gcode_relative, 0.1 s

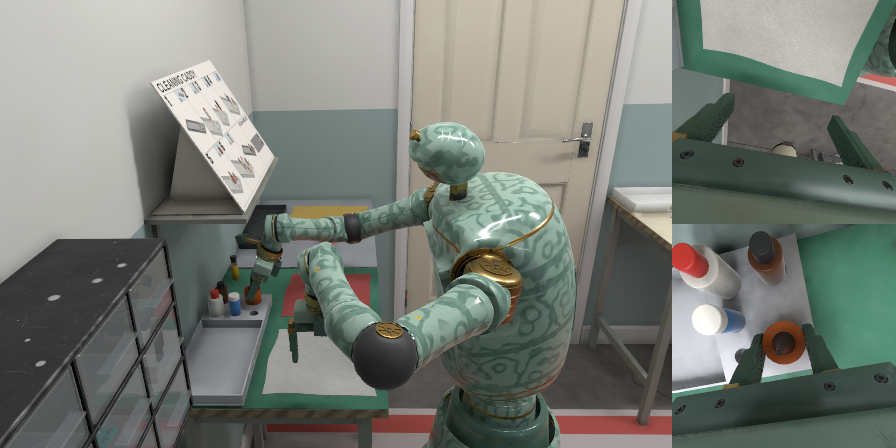R 658 -163 62, 42 -2 -91, 0 -100 2, 43. L 434 208 125, 0 -1 -100, -100 -1 0, 110. Base. Camera 362 1092 788, 4 -92 -39, -100 -4 -3

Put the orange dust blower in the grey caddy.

T1 G91 G1 X-0.5 Y0.1 Z-5.0 A0.0 B0.0 C0.0 S37.7
